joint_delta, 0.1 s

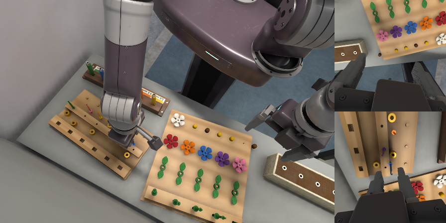R joints -33 38 44 67 -1 32 104, 419 43 107, -1 -1 -100, -94 -33 1, 30. L joints 40 4 16 147 -2 12 -38, 208 313 246, 0 1 -100, 0 -100 -1, 94. Torso joints 808. Base. Camera 499 199 663, -36 -23 -91, -70 71 10

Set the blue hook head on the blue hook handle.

R499516503492500489500500 B500500500
